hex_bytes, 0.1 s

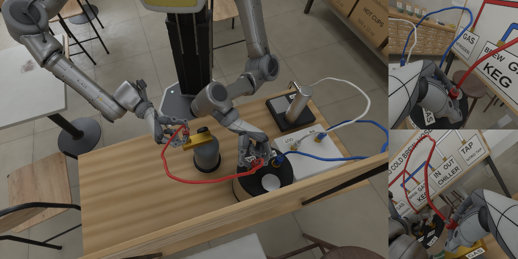R -70 616 308, 95 30 -6, -9 7 -99, 4, tips 17 36 121, 19 64 122, 7 49 68, -11 46 60. L 123 628 198, 1 59 -80, -100 -2 -3, 4, tips 18 -37 121, 19 -65 122, 7 -49 68, -11 -47 60. Base. Camera 917, -7 88 46, 100 8 0

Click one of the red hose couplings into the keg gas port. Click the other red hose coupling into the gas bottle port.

7D080D81A800800800FFF8008008008008008008008008008008008007E5803820800800800FFF800800800800800800800800800800800800800800800
